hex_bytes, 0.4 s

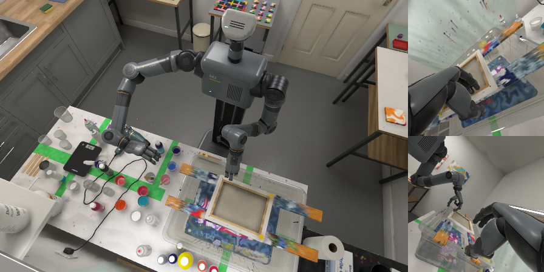R -239 999 398, 58 77 -26, 70 -63 -33, 55, tips 17 11 124, 27 82 125, 6 83 125, -16 82 121. L 148 1067 352, 11 99 5, 20 -7 98, 38, tips 16 -20 123, 26 -74 125, 6 -74 125, -13 -40 67. Base. Camera 1365, 1 89 46, 100 -1 0

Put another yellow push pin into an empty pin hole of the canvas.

8008008008008008006E2800800800800800800800800800800800800B2FC0B8F975473488F99C800800800800800800800800800800800800800800800
